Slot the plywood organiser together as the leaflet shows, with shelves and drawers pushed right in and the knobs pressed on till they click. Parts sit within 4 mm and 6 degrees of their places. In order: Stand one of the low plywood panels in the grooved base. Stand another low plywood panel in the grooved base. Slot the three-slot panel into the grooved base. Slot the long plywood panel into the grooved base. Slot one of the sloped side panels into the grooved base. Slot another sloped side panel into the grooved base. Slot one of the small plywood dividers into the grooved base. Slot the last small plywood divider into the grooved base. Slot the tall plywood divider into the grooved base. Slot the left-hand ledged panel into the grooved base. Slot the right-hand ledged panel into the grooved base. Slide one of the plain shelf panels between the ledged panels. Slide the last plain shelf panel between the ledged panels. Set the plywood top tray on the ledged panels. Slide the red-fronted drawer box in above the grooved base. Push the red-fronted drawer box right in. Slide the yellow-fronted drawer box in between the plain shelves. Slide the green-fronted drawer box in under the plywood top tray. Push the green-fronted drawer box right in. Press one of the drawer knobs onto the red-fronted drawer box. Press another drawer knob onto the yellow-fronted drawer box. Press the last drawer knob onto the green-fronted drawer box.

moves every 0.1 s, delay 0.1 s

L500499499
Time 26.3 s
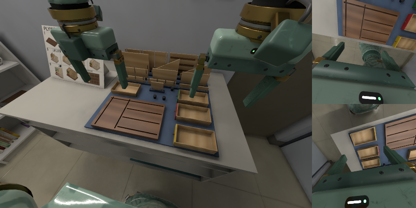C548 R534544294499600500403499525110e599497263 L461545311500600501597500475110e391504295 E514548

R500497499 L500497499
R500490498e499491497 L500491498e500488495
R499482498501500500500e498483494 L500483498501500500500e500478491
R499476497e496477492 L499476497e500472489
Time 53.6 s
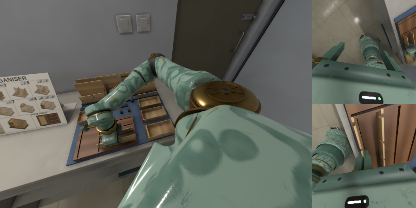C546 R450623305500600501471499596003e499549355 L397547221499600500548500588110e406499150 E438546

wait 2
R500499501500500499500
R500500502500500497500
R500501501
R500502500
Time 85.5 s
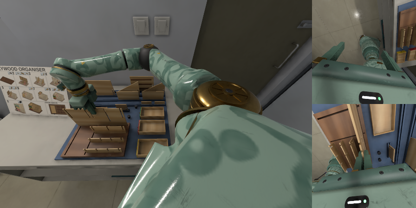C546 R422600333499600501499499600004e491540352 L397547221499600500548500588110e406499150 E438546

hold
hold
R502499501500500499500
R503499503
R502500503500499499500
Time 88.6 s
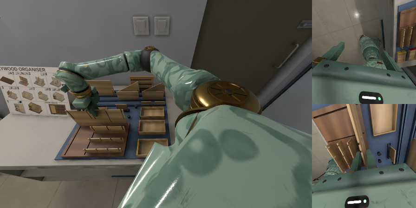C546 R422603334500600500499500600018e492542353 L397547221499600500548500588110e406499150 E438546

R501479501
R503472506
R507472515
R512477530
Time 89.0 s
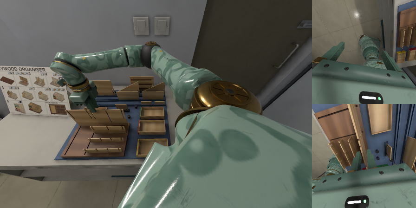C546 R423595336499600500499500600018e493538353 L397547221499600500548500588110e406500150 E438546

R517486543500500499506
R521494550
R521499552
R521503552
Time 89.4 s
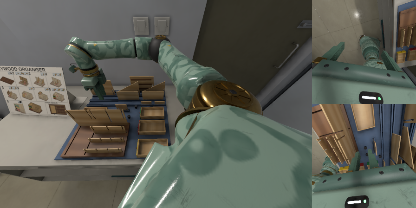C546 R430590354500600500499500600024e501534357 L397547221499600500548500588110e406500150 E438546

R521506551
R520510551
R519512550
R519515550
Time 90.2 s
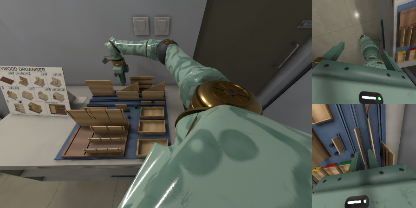C546 R446599393501600500499500600024e509538359 L397547221499600500548500588110e406499150 E438546

R506520516
R502512506
R500504501
hold
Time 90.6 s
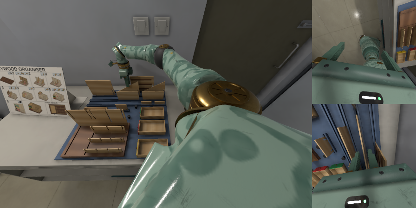C546 R450608402501600501498500600024e506542358 L397547221499600500548500588110e406500150 E438546

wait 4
R500500499
hold
hold
hold
R500504499
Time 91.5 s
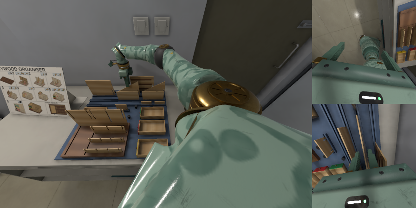C546 R450608402501600501499499600024e506542358 L397547221499600500548500588110e406499150 E438546

R499510499
R499516499
R500519500
R501518499
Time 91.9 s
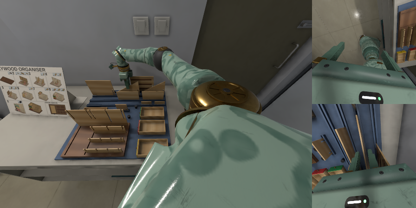C546 R449613402501600501499499600024e505544358 L397547221499600500548500588110e406499150 E438546

R500514499
R500507500
hold
hold
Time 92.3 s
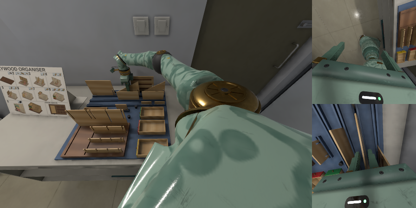C546 R450618402501600501499499600024e504547357 L397547221499600500548500588110e406499150 E438546

R501499499500500500476
hold
hold
hold
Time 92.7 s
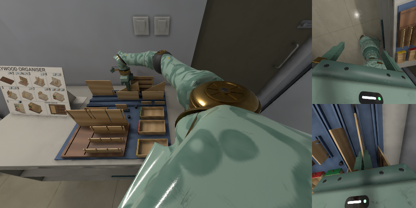C546 R450618401501600501499499600003e505547357 L397547221499600500548500588110e406499150 E438546

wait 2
R500491500
R500482500
R500474499
R500470498500498500500
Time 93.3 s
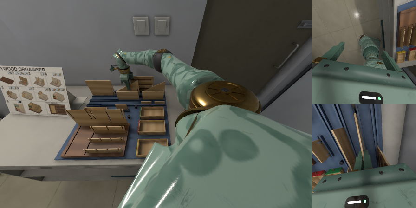C546 R450616401501600501499499600003e505545357 L397547221499600500548500588110e406499150 E438546

R498465494501492500500
R495461489502486499500
R491459480502482499500
R489461473501481499500
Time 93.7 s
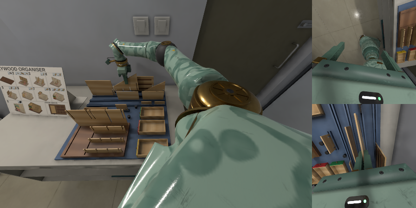C546 R448601399501600503488498599003e508538359 L397547221499600500548500588110e406499150 E438546

R487465467500481499500
R485468462500481499500
R484473458499481499500
R483476455499480499500
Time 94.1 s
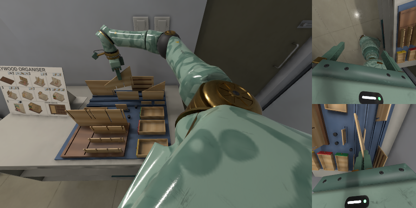C546 R442586386501600504461496592003e510530359 L397547221499600500548500588110e406499150 E438546

R482480452499480499500
R482483451499481500500
R482486450498481500500
R483489451498480500500
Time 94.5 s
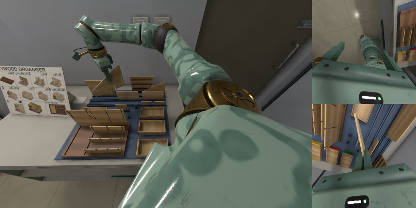C546 R436578370501600504440498580003e506525357 L397547221499600500548500588110e406499150 E438546

R484491452498480500500
R484493454499480500500
R485495457499481500500
R486496458499481500500
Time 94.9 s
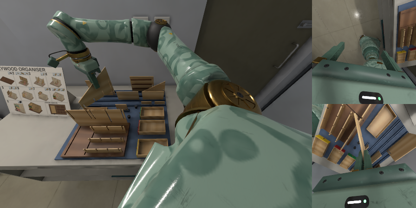C546 R427573347500600502418499557003e499523354 L397547221499600500548500588110e406499150 E438546

R487498461499481500500
R488499464499480500500
R489501467499480500500
R490502470499481500500
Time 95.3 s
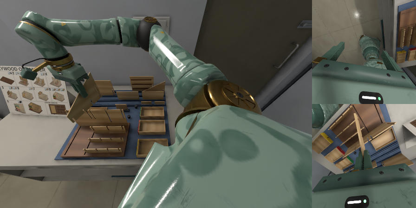C546 R421572331500600501405500531003e491521350 L397547221499600500548500588110e406499150 E438546

R492504473499482500500
R493507478500483500500
R496510486500488501500
R499512493500494501500
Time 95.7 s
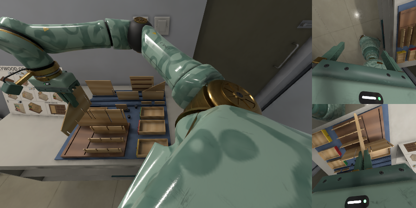C546 R417574319500600500400500505003e484521346 L397547221499600500548500588110e406499150 E438546

R500508498
R500503500500499500500
R500499500
hold
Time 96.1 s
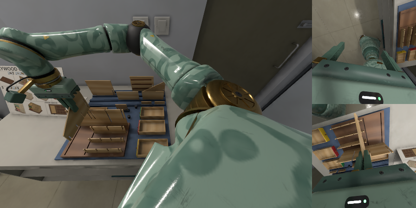C546 R417578318499600500400499499003e484523346 L397547221499600500548500588110e406499150 E438546

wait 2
R501501500
R501503500
R501504500
R500506500
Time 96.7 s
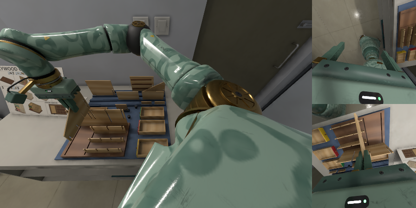C546 R417578318499600500400499499003e484523346 L397547221499600500548500588110e406499150 E438546

R500512500
R501518499
R501525500
R501529500
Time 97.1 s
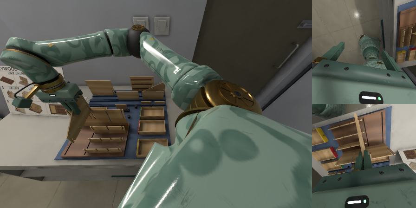C546 R417583318500600500400500499003e483526347 L397547221499600500548500588110e406499150 E438546

R501526499
R501519499
R500510500
hold
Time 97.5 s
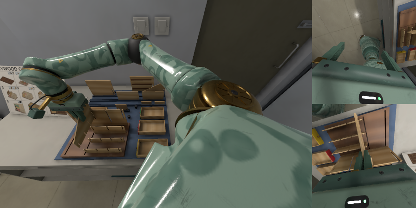C546 R417594318500600500400500499003e483532347 L397547221499600500548500588110e406499150 E438546

hold
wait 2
R500501500
R500502500
R500504500
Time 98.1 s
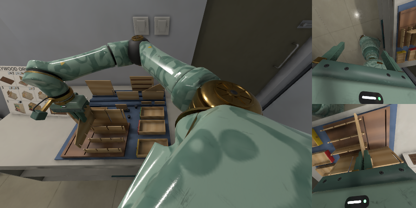C546 R417595318499600500400499499003e483532347 L397547221499600500548500588110e406499150 E438546

R500505500
R500506500
R501507500
hold
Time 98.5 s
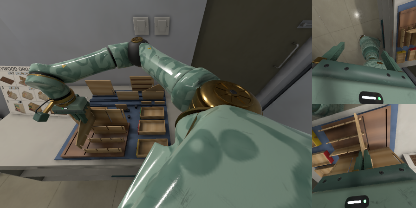C546 R417597318500600500400500499003e483534347 L397547221499600500548500588110e406499150 E438546

hold
hold
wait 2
R500508499
R500517499
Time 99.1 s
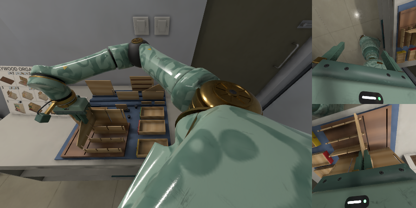C546 R417599318499600500400499499003e483534347 L397547221499600500548500588110e406499150 E438546

R500519500
R501517500
R501517499
R501518499
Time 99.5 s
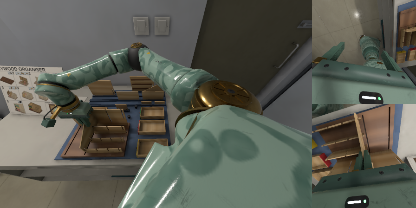C546 R417606318500600500400500499003e482538347 L397547221499600500548500588110e406499150 E438546

R500517500
R500514500
R501508500
hold
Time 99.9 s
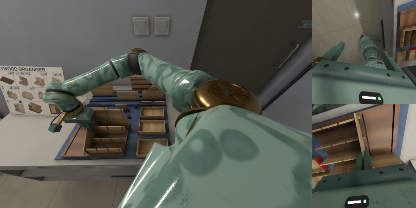C546 R417612318500600500400500499003e482542347 L397547221499600500548500588110e407499150 E438546

R501501500
hold
hold
R501501500500500500515
hold
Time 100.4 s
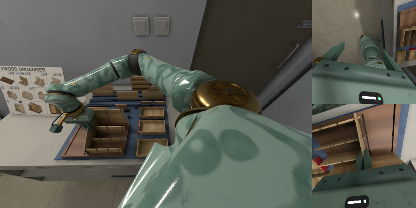C546 R417613318499600500400499499003e482542347 L397547221499600500548500588110e406500150 E438546

hold
hold
hold
hold
R500489500
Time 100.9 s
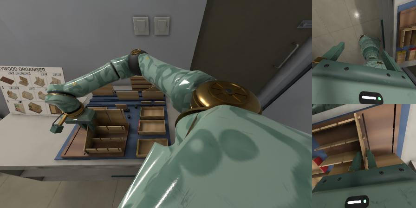C546 R417614318499600500400499499018e482543347 L397547221499600500548500588110e406499150 E438546

R500478500
R502468501500501500500
R505463505500503499500
R513465514499509499500e516486510
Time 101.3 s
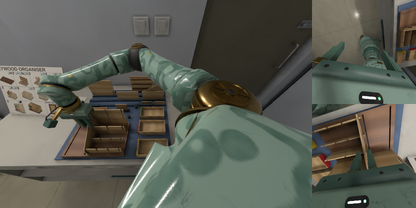C546 R417606318499600500400499499018e483538347 L397547221499600500548500588110e407499150 E438546

R522471523499515500506
R529479530500518500500
R532483533500519499500
R534488534500520499500
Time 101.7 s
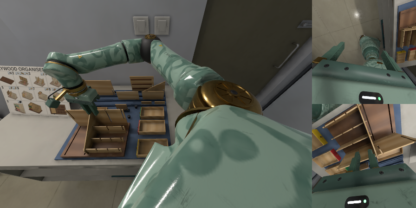C546 R425593326499600500402499518024e493533353 L398547221499600500548500588110e407499150 E438546

R534491535500520499500
R535493537500520499500
R536494538500520499500
R537495539501519499500
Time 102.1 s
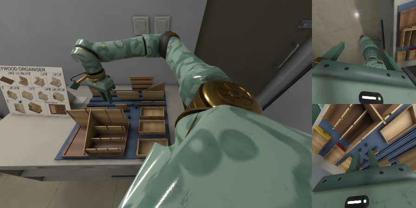C546 R441589343500600499412500548024e510532359 L398547221499600500548500588110e407499150 E438546

R537497539501519499500
R538499540501519499500
R538500540501519499500
R538502541501520500500
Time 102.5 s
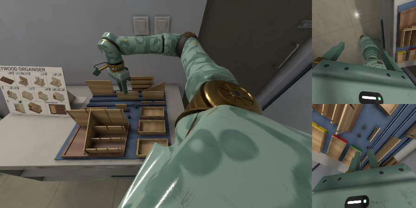C546 R457588360501600500429500570024e527533361 L398547221499600500548500588110e406499150 E438546

R538504541501520500500
R537506540501519500500
R537508540501519500500
R535511539501519500500
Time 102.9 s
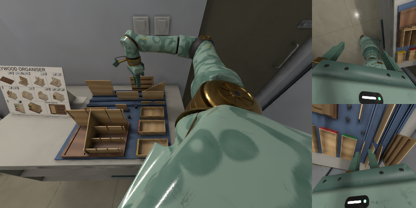C546 R473590377500600501452499588024e542535359 L398547221499600500548500588110e406499150 E438546

R535515538500520500500
R533519536500519500500
R530521534500519500500
R527524531500518500500
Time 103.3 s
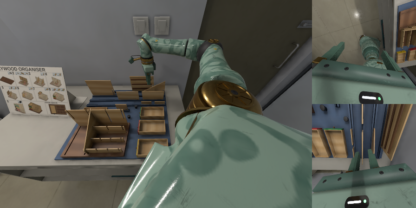C546 R488597393501600501478499598024e550538357 L398547221499600500548500588110e406499150 E438546

R522526525500516500500
R514522516500511500500
R506516508501506500500
R502508502
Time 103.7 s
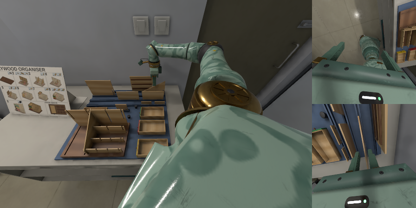C546 R496606402501600500498500600024e551539357 L398547221499600500548500588110e406499150 E438546

hold
hold
R500500500
hold
hold
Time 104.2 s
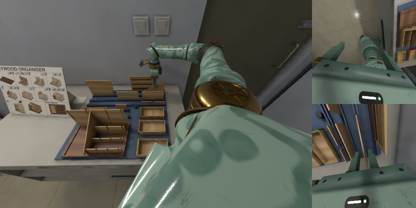C546 R496608402501600501499499600024e551540357 L398547221499600500548500588110e406499150 E438546

hold
R500504499
R500510499
R500516499
R500519500
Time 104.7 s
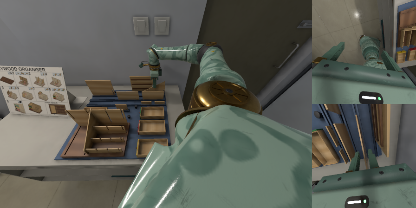C546 R496610402501600501499499600024e551540357 L398547221499600500548500588110e406499150 E438546

R500517500
R500513500
hold
R501502499
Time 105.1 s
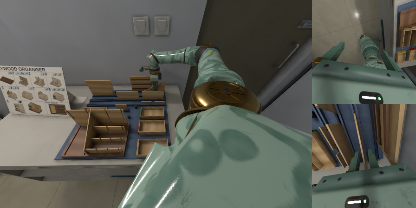C546 R496617402501600501499499600024e549541358 L398547221499600500548500588110e406499150 E438546

hold
R500500499500500500476
R500499500
R500499500
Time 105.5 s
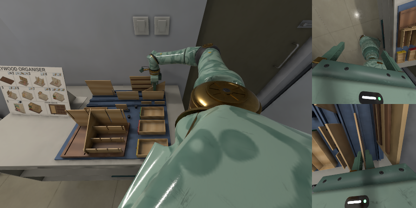C546 R496618402501600501499499600003e549541358 L398547221499600500548500588110e406499150 E438546

hold
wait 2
R500491500
R500482500
R500474500500499500500
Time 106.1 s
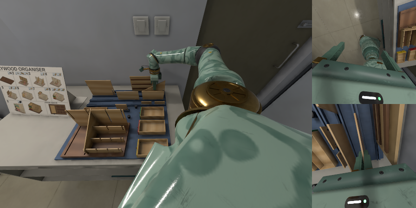C546 R496616402501600501499499600003e549541357 L398547221499600500548500588110e406499150 E438546

R499470499500497500500
R496466495500492499500
R491462491500486499500
R487461485500482499500
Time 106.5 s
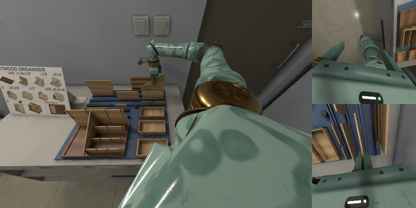C546 R494602401501600501491499600003e551539357 L398547221499600500548500588110e406499150 E438546

R485463478500481500500
R483466471499481501500
R482470465499481501500
R480474460499480501500
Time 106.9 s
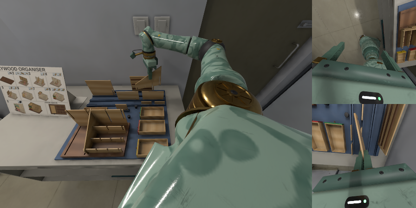C546 R488587391500600501464499593003e551537357 L398547221499600500548500588110e406499150 E438546

R479478456499480501500e495493502
R478481452499480501500e493493503
R478484450499480502500e490494504
R478488448499480502500e487495504
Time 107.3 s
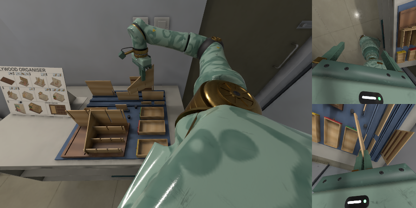C546 R478579373498600501439498579003e549535358 L397547222499600500548500588110e406500150 E438546

R478490449499481501500e484493505
R479492449500481501500e480492505
R480494451500481501500e477492504
R481496453500480501500e474492504
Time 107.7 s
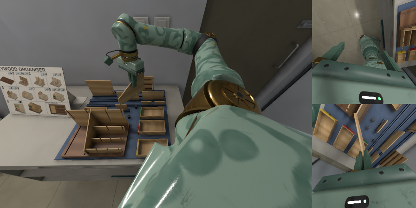C546 R470575355496600500422497563003e543532359 L397547221499600500548500588110e406500150 E438546

R482497455499480500500e472492503
R483498458500480500500
R484498461500480500500
R485500464500480499500
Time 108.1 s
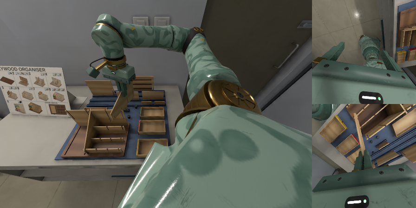C546 R461574334496600500406496535003e532529360 L397547221499600500548500588110e406500150 E438546

R486501467500481499500
R488502471500481498500
R490504476501483498500
R494507485501488499500
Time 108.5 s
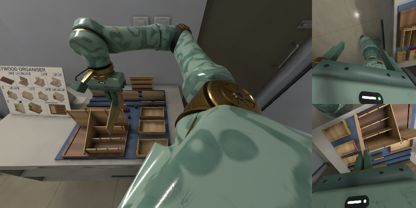C546 R456574321499600499400499507003e519526360 L397547221499600500548500588110e406500150 E438546

R497510493500494500500
R500507498
hold
hold
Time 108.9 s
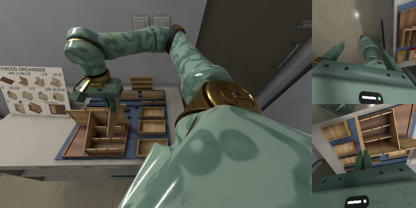C546 R454577318499600500400499499003e514527359 L397547221499600500548500588110e406500150 E438546

hold
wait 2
R499502500
R499504500
R499507500
